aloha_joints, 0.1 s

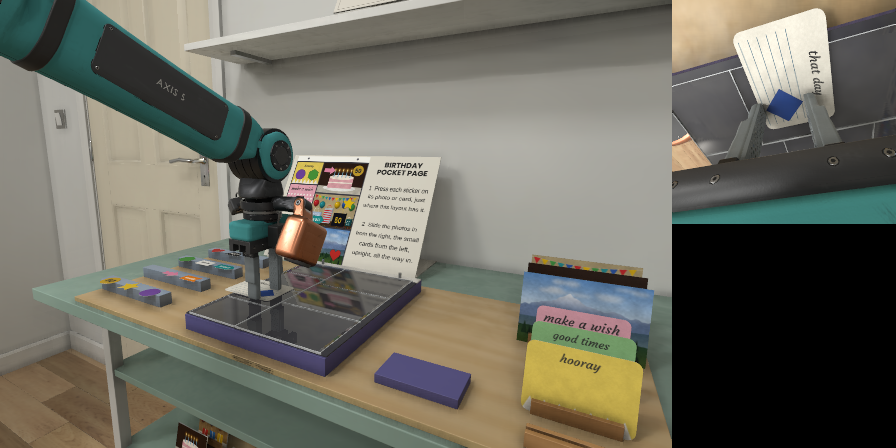R joints 18 -1 114 0 66 89, 595 -176 51, 0 0 -100, 95 -30 0, 42. Camera -8 -464 288, 95 26 -19, 26 -97 0
[0.318, -0.012, 1.994, 0.003, 1.152, 1.559, 0.38]

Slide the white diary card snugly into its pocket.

[0.319, -0.014, 1.991, 0.003, 1.157, 1.558, 0.49]
